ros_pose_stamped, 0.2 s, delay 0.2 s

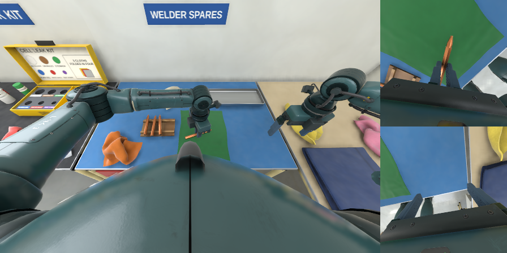R 360 -362 953, 0 0 -100, -1 -100 0, 110. L 412 -36 867, 0 -1 -100, -94 -35 0, 13. Base. Head 0 54. Camera 102 0 1349, 58 0 -81, 0 -100 0
right_pose: {position: {x: 0.3596, y: -0.3618, z: 0.9533}, orientation: {x: -1.000, y: 0.004, z: 0.000, w: 0.000}}
right_gripper: {position: 0.1100}
left_pose: {position: {x: 0.4116, y: -0.0361, z: 0.8669}, orientation: {x: 0.822, y: -0.570, z: 0.003, w: 0.002}}
left_gripper: {position: 0.0129}
base: {forward: 0.0000, left: 0.0000, turn_left: 0.000}
head: {pan: 0.000, tilt: 0.949}

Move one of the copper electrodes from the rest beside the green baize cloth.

right_pose: {position: {x: 0.3597, y: -0.3619, z: 0.9530}, orientation: {x: -1.000, y: 0.004, z: 0.000, w: 0.000}}
left_pose: {position: {x: 0.4002, y: -0.0584, z: 0.8546}, orientation: {x: 0.737, y: -0.676, z: 0.003, w: 0.000}}
left_gripper: {position: 0.0000}
